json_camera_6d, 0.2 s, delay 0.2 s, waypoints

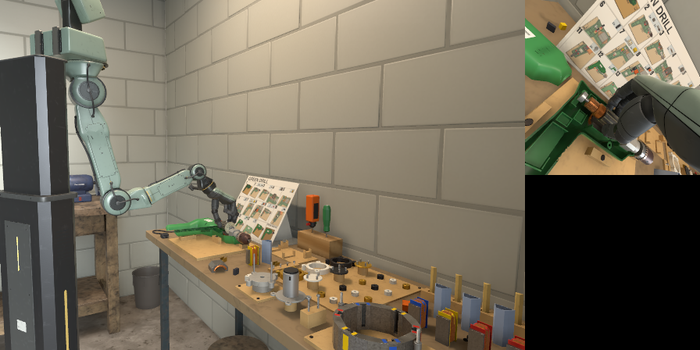R -167 214 1602, 10 99 -8, 83 -3 55, 27, tips 20 32 149, 31 78 150, 8 78 150, -13 52 67. Base. Camera 431, 1 -100 -9
{"arm": {"position": [-0.167, 0.214, 1.602], "rotation": [-0.546, 0.124, 0.829, 0.832, -0.034, 0.553], "gripper": 0.027, "thumb": [0.020, 0.032, 0.149], "index": [0.031, 0.078, 0.150], "middle": [0.008, 0.078, 0.150], "ring": [-0.013, 0.052, 0.067]}, "base": [0.000, 0.000, 0.000]}

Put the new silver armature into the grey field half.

{"arm": {"position": [-0.167, 0.212, 1.602], "rotation": [-0.548, 0.114, 0.829, 0.831, -0.039, 0.555], "gripper": 0.031, "thumb": [0.020, 0.030, 0.149], "index": [0.031, 0.081, 0.150], "middle": [0.008, 0.080, 0.150], "ring": [-0.013, 0.051, 0.070]}, "base": [0.000, 0.000, -0.001]}
